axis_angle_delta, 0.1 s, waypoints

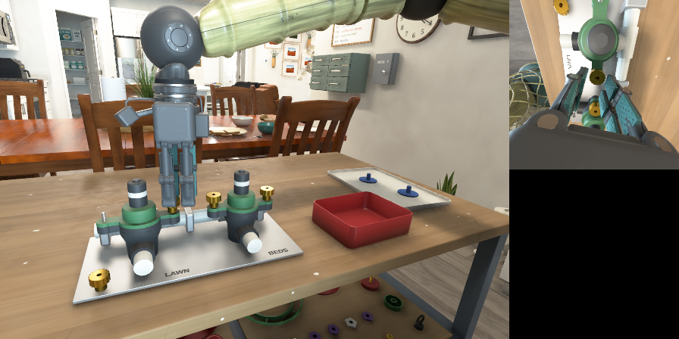R 655 278 919, 0 0 -100, 89 -45 0, 31. Camera 221 424 1105, 79 -53 -31, -55 -83 4

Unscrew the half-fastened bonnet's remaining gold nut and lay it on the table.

position: -0.7 0.8 0.0; rotation: 0.00 0.00 -1.00 48.9
